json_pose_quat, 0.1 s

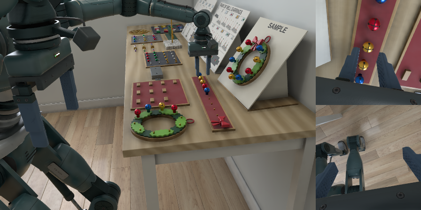R 281 -289 1044, 0 0 -100, 0 -100 0, 110. L 537 419 868, 0 0 -100, -99 -15 0, 31. Base. Camera 503 -670 1253, -13 89 -43, 99 11 -7
{"right": {"position": [0.281, -0.289, 1.044], "rotation": [0.000, -1.000, 0.000, 0.000], "gripper": 0.110}, "left": {"position": [0.537, 0.419, 0.868], "rotation": [0.001, 0.759, -0.651, -0.001], "gripper": 0.031}, "base": [0.000, 0.000, 0.000]}

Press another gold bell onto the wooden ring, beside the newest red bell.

{"left": {"position": [0.536, 0.418, 0.863], "rotation": [-0.002, 0.759, -0.651, 0.000]}}
